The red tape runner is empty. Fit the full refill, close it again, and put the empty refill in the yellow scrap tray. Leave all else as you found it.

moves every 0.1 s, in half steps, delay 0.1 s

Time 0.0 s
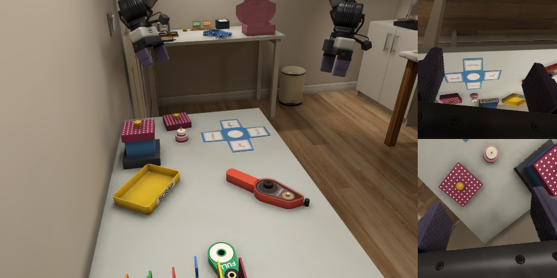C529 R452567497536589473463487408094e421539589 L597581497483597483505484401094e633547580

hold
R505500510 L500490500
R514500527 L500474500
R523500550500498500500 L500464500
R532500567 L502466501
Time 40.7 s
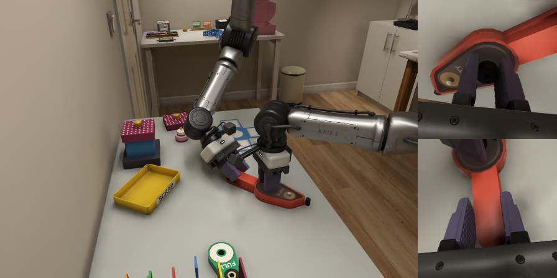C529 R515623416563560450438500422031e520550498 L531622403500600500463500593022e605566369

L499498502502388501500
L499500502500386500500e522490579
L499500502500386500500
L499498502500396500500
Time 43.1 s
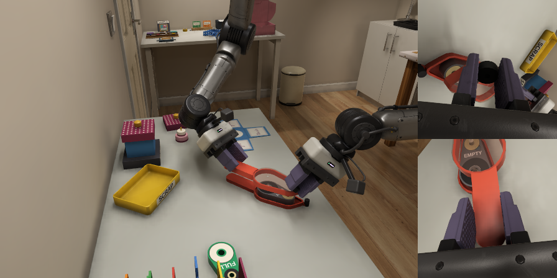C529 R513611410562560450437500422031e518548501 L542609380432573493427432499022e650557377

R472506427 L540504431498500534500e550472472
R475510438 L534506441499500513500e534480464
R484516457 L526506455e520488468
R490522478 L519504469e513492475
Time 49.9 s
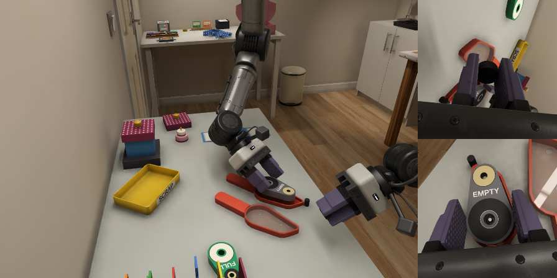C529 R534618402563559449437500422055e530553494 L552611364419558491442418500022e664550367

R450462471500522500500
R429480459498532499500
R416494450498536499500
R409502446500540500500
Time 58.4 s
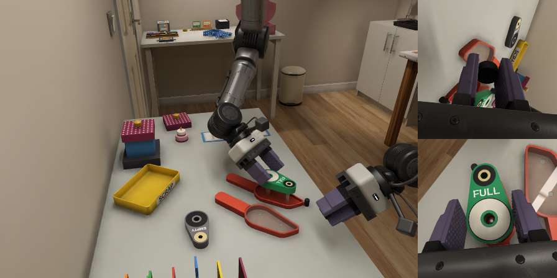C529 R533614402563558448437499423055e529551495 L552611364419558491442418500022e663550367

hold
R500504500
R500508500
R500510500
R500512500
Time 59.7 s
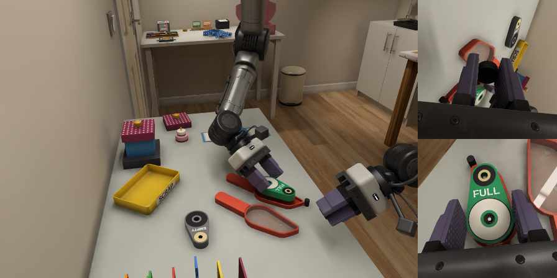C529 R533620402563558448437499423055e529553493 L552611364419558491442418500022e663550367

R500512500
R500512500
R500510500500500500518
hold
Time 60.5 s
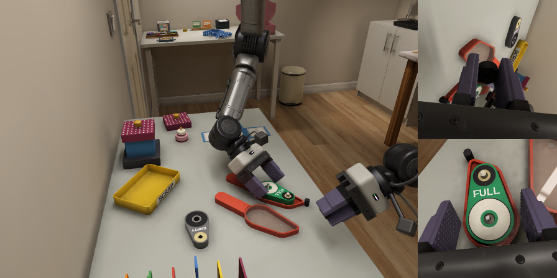C529 R533623402563558448437499423072e529554491 L552611364419558491442418500022e663550367

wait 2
R500492500
R500480500
R499468502
R496462500501500498480
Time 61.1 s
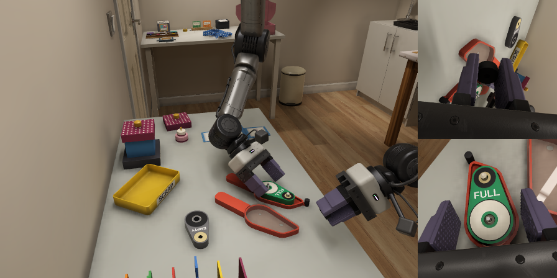C529 R533622402563558448437499423073e529553492 L552611364419558491442418500022e663550367

R476462493
R451466484500500500500
R428482477501500503500
R414498473
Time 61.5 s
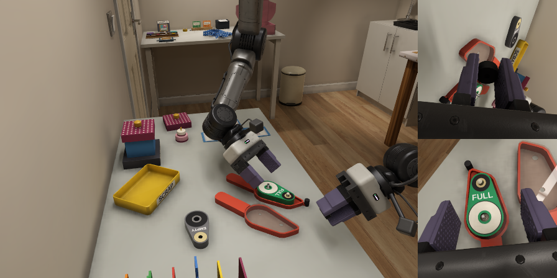C529 R530614401563558448437500423073e526553494 L552611364419558491442418500022e663550367

R414506473502500501500
R424508474502500501500
R445516483
R469524490
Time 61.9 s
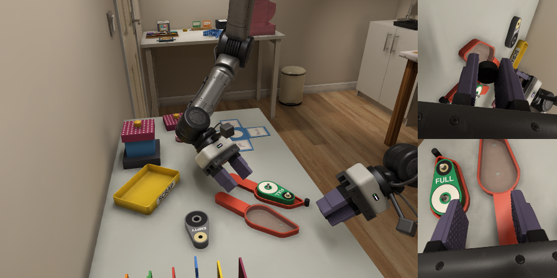C529 R511614395562559449437500423053e514556487 L552611364419558491442418500022e664550367

R488524497
R497516498
hold
hold
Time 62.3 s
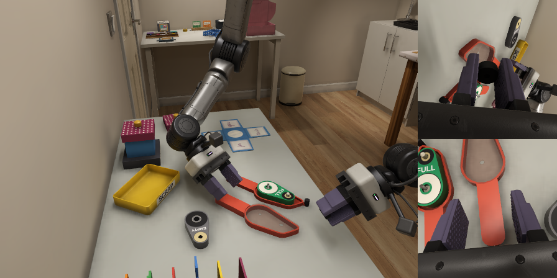C529 R507618393562559449437500423053e512557484 L552611364419558491442418500022e663550367

R502500501
hold
hold
hold
R499518502502500501500
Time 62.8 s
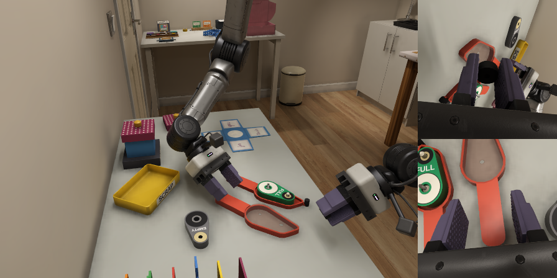C529 R507618393562560449437500423053e512558484 L552611364419558491442418500022e663550367

R499532502
R502534501
R500528500
R500516500
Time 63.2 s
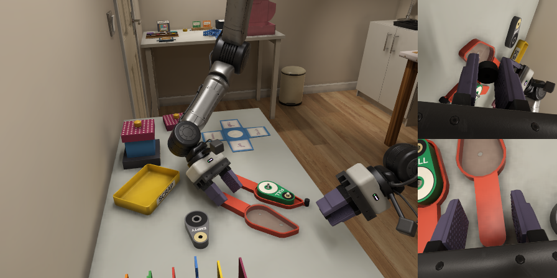C529 R507623394562560450437500423053e512558482 L552611364419558491442418500022e663550367

hold
hold
R500500500500500500460
R500502500500500500460
R500502500500500500460
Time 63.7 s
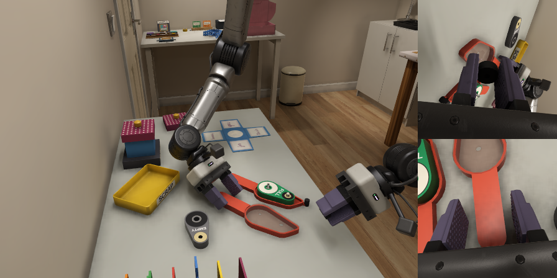C529 R507625394562560450437500423053e512559481 L552611364419558491442418500022e663550367

R500500500
R500500500500500500460
R500500500500500500465
hold
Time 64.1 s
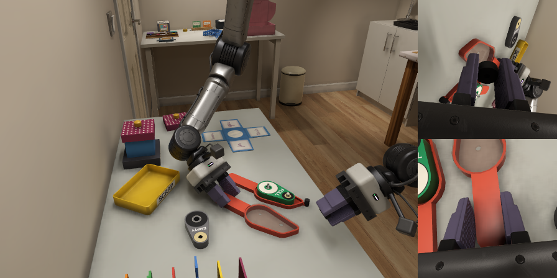C529 R507625394562560450437500423032e512559480 L552611364419558491442418500022e663550367

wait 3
R500486500 L490500517500500488500
R499472502 L480500537502500473500
R502462513 L468498556505498454500e449532518
R507460523 L466496571506500438500e423544542
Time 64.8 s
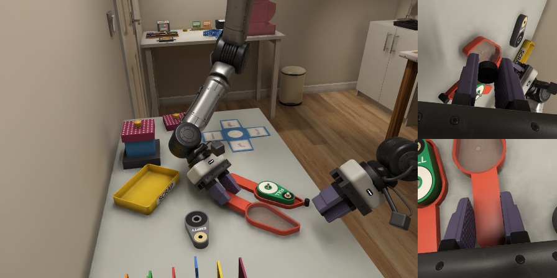C529 R507624393562560450437500423031e512558482 L551611366422562491437422500022e661551366

R518464547 L462494585508502430500e395550560
R524470564 L460492588509500428500e373546572
R529476572 L460492588507500427500e357536579
R527482571 L459488585507500431500e355522580
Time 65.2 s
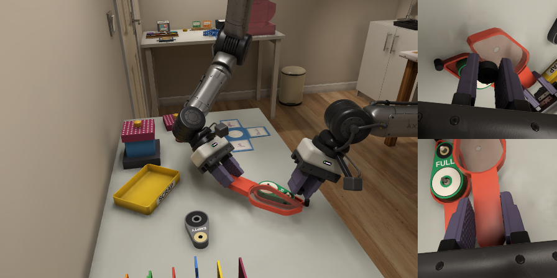C529 R510616400562560450437500423031e515553493 L543610381457590495410457497022e640561378

R522498556 L459488578504500451500e381508568
R516514538 L461492570502500473500e416498552
R511522516 L475506548500500488500
R505524503 L485518524
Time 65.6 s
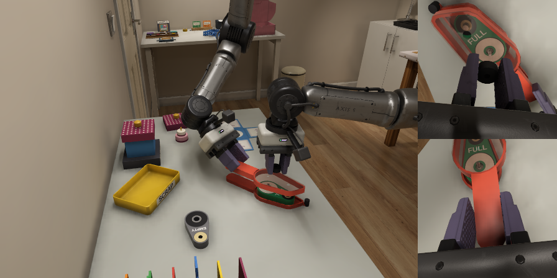C529 R514614414562560449437500423031e518547502 L534608399497600500400497496022e615563392

R501522498500498500500 L493524507
R500516500 L496526502
L499522502
L500514500
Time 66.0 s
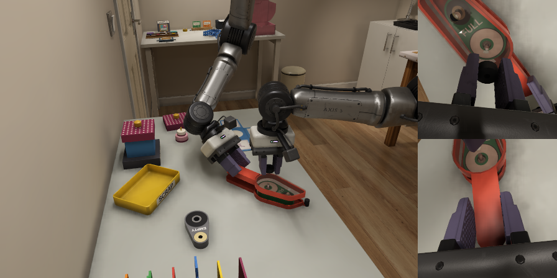C529 R515619415562560450437500422031e519548501 L531612404500600500400500496022e612563393

L501508498
hold
L500500500
R500500500
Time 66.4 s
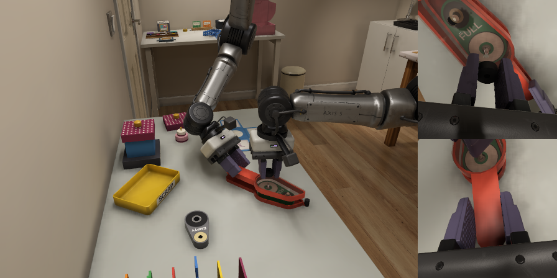C529 R515619416562560450437500422031e519548501 L531614404500600500400500496022e612563393

hold
R500504500 L500504500
R499506502498500499500 L500508500
R500510500 L500510500
R498512499 L500510500
R500512500 L500510500
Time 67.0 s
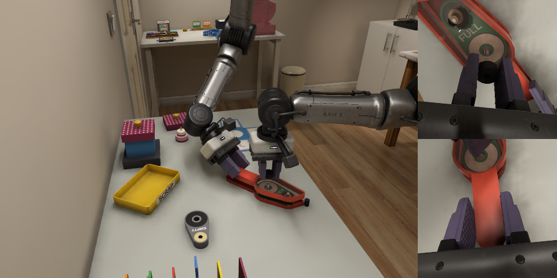C529 R515620416562560450437500422031e519549500 L531615404500600500400500496022e612563393

R500512500 L500508500
R500510500 L500508500
R500506500 L500506500
L500504500
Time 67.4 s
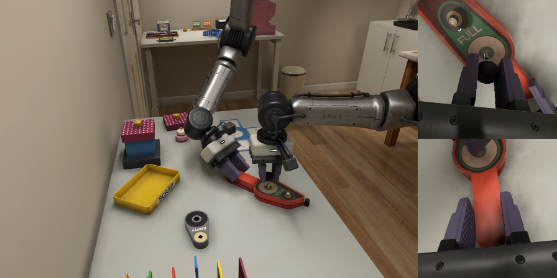C529 R515623416562560450437500422031e519550499 L531618404500600500400500496022e612563393

hold
hold
hold
L501506498
L503512499
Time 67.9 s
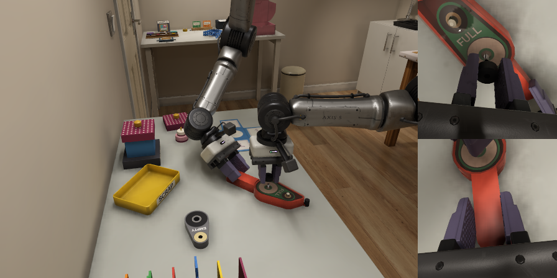C529 R515623416562560450437500422031e519550499 L531618404500600500400500496022e612563393

L503514499
L500512500
L500512500
L500510500
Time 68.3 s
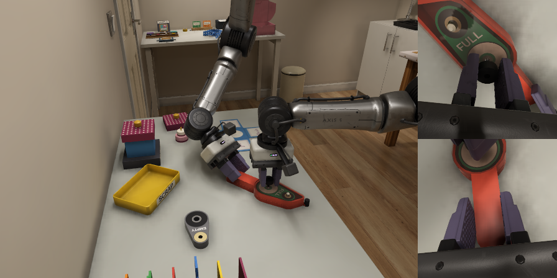C529 R515623416562560450437500422031e519550499 L531621404500600500400500496022e612563393

L500506500
L500504500502508501500
L500500500500546500500e494510461
L500500500500588500500
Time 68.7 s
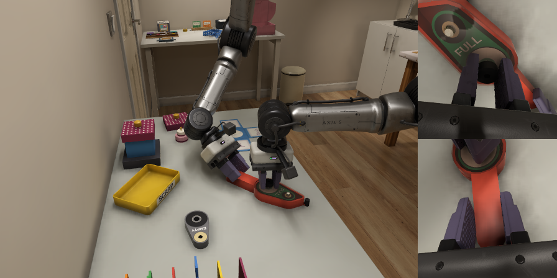C529 R515623416562560450437500422031e519550499 L531622404500600500400500498022e611563392

L500500500500608500500
L500500500500604500500e479508424
L500500500500566500500
hold
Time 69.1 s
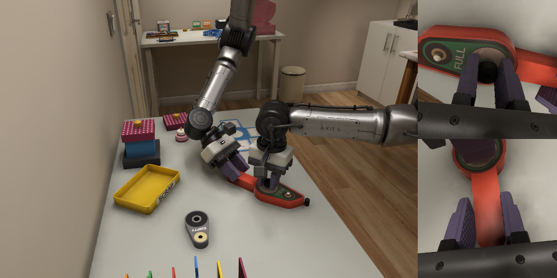C529 R515623416562560450437500422031e519550499 L531622404500600500422500563022e608566377

L502500501502504501500
hold
hold
L500498500499546502500
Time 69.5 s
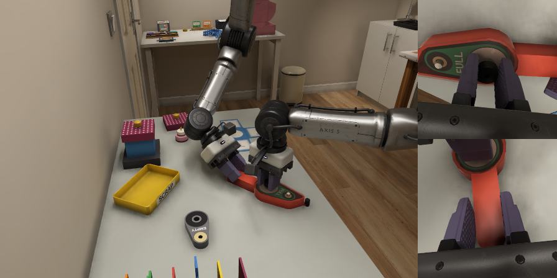C529 R515623416563560450437500422031e519550499 L531623404500600500430500571022e607566375

L500498500499592502500
L498500499502610501500
L500500500502612501500e458492427
L500498500499612502500
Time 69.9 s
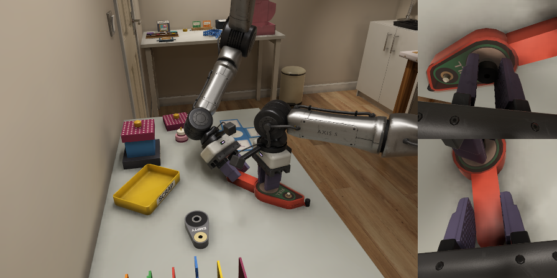C529 R515623416562560450437500422031e519550499 L531622404500600500466500594022e603566365

L500498500500612500500
L500500500500612500500
L500500500502612501500e446476443
L500498500500612500500
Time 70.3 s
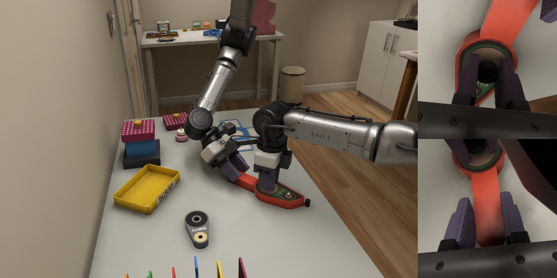C529 R515623416562560450437500422031e519550499 L531623404500600500555500584022e593563352

L500498500499612502500
L500500500502612501500
L500500500502612501500
L500500500499610502500
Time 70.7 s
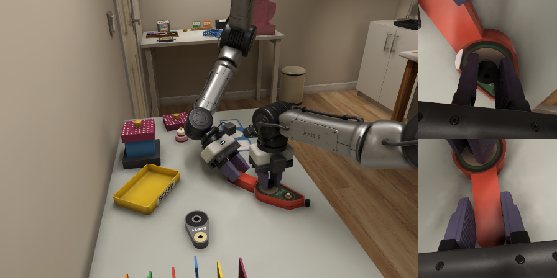C529 R515623416562560450437500422031e519550499 L532623404500600500599500516022e581557342

L500500500499612502500
L499500502502612501500
L497500501502612501500e431454483
L497500501501612503500
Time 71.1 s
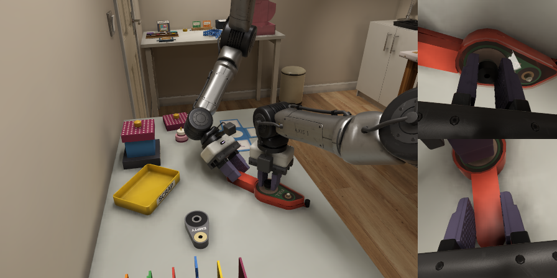C529 R515623416562560450437500422031e519550499 L532623404500600500585500447022e568549336

L497500501499606502516e460472496
L499500502500570500500
R503502499500500500510 L501500503502522501500
R500502500500500500508 L499500502502462501500
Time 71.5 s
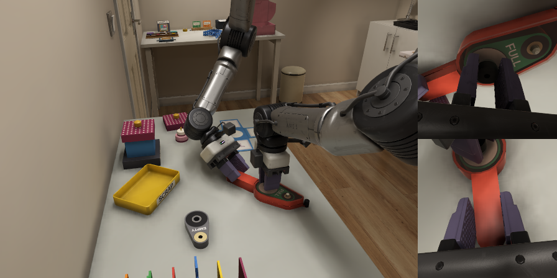C529 R515623416562560450437500422031e519550499 L532623403500600500520500402022e559542335

L499500502500414500500
L500500500500392500500
L500500500500386500500
R501504498 L500500500500386500500
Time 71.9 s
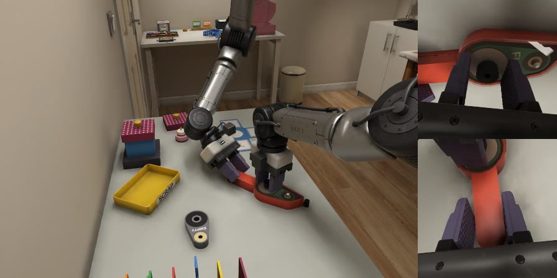C529 R515623416562560450437500422039e519550499 L531623404500600500564500423038e567548336

R501506498 L500500500500388500500
R500508500 L500500500500388500500
R500508500500500500461 L500500500500388500500
L500500500500388500500
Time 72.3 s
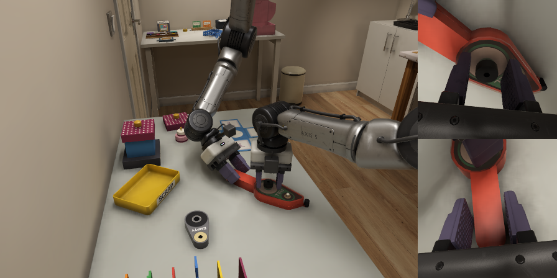C529 R515624416562560450437500422039e519550498 L531622404500600500599500486038e581556341

L500500500500388500500
L500502500500386500500
L499500502498386499500
L500500500498388499500
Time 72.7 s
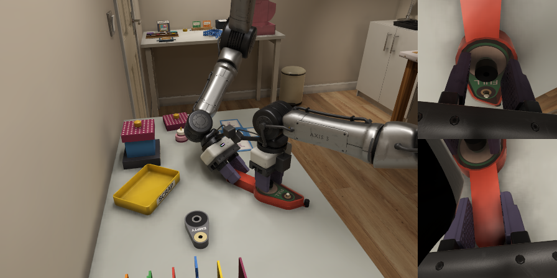C529 R515625416562560450437500422032e519550498 L531622403500600501577500564038e593563352

L500500500499388502500
L500500500500388500500e541510563
L499500502500388500500
L498500499500388500500
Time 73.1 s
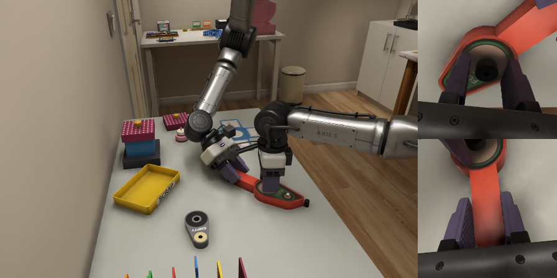C529 R515625416562560450437500422032e519550498 L532623404500600500503500600038e603566366

L502500501500388500500
L500500500500388500500e525492574
L500500500500388500462
L500500500498388499500
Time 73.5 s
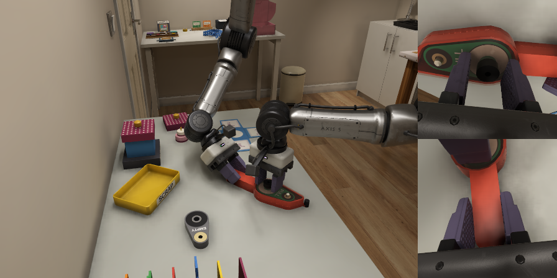C529 R515625416562560450437500422032e519550498 L531623404500600501422500562038e609565382

L501500503498396499500e510484575
L500500500499434502500
L499500497499476502500
hold
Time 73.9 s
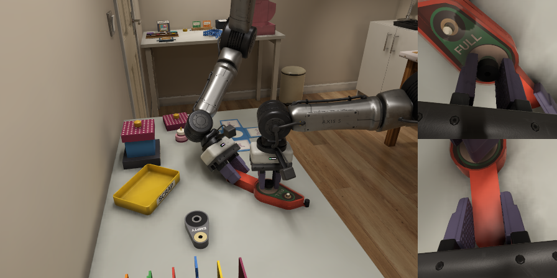C529 R515625416562560450437500422032e519550498 L531623404500600501400500497024e612562396

hold
L501500498
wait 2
L501500498500548500500
L500498500500594500500
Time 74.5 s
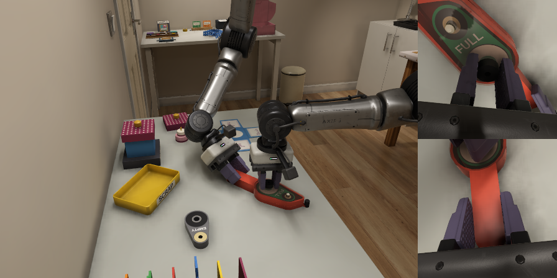C529 R515625415562560450437500422032e519550498 L531623404500600500400500495023e612562396

L499498497499614502500e485518413
L498498499499614502500
L500498500500614500500
L499498502500616500500
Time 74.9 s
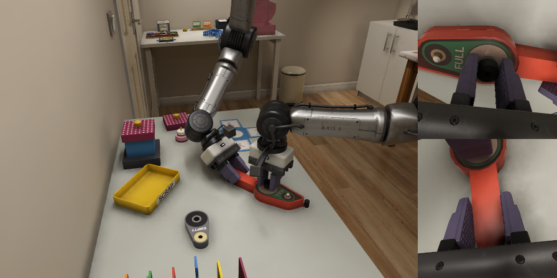C529 R515625415562560449437500423032e519550498 L531623404500600500429500571023e609565381

L499500502500616500500e465500420
L499500502500614500500
L499498502500614500500
L499498502499614502500
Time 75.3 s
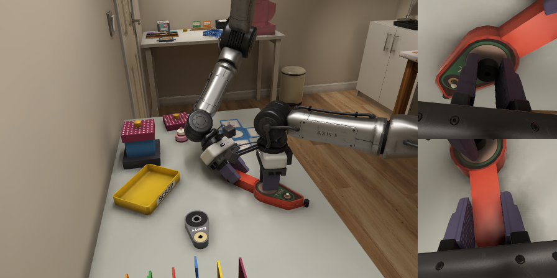C529 R515625416562560449437500423032e519550498 L532623403500600500505500600023e603566365

L499498502500614500500e449484434
L499498502500614500500
L499500502502614501500
L501500503502614501500
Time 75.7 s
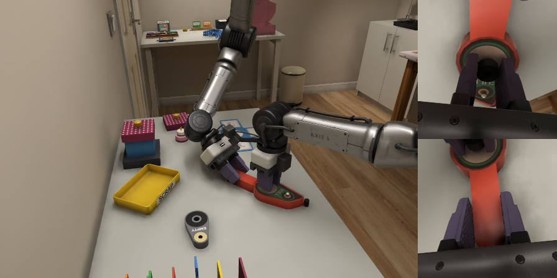C529 R515625416562560449437500422032e519550498 L531623403500600500570500571023e593563352

L501498503500612500500
L501498503499612502500
L501498503502614501500
L501500503502614501500e434460466
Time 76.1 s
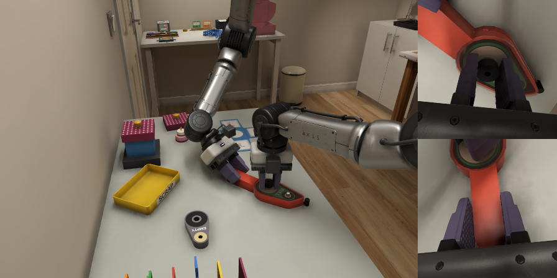C529 R515625416562560450438500422032e519550498 L531623403500600500599500486023e581557342

L501498503500612500500
L502498501500612500500
L502498501502612501500
L503500499500604500514
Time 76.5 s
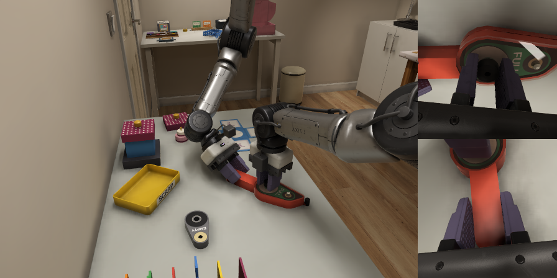C529 R515625416563560450438500422032e518550498 L531623404500600500556500417023e567548336

L503500499500570500500
L503498499500524500500
L503498499500462500500
L498500499500412500500
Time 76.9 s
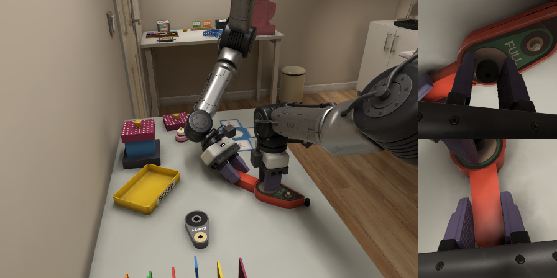C529 R515625416562560450437500422032e519550498 L532623404500600500522500402034e559543335

L498502499500390500500
L498500499500386500500
L500500500500386500500
L500500500500386500500
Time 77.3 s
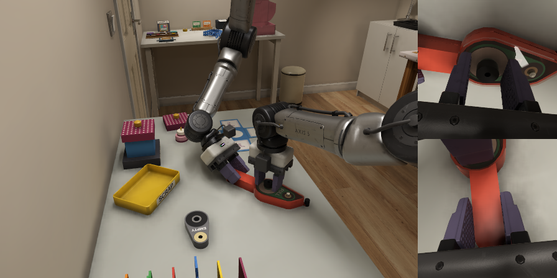C529 R515625416562560450437500422032e519550498 L531623404500600500585500447037e571551337

L500502500500388500500
L498500499500388500500
L500500500500388500500e554528538
L500500500500388500500
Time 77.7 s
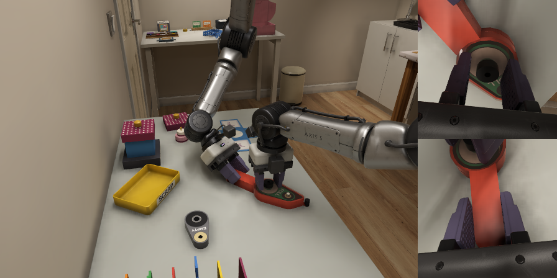C529 R515625416562560450437500422032e519550498 L531623404500600501596500528037e584559344

L500500500500388500500
L500500500498388499500
L500500500498386499500
L500500500500386500500
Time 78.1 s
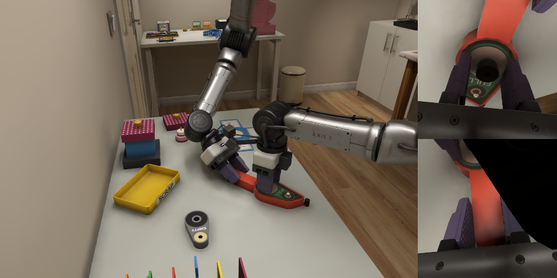C529 R515625416562560450437500422032e519550498 L531623404501600500544500590037e596564355

L500500500500388500500e542510561
L500500500499388502500
L498500499499388502500
L502500501500388500500
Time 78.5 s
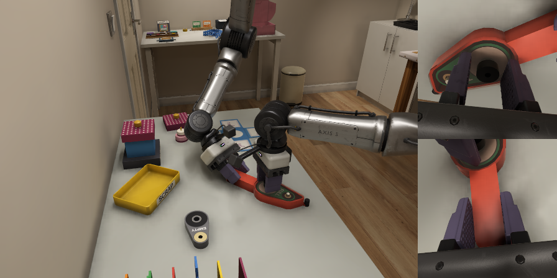C529 R515625416562560450437500422032e519550498 L531623404500600500463500593037e605566369

L500500500500388500500e524494576
L500500500500386500462
L498500499500386500500
L502500501500396500500e509482574
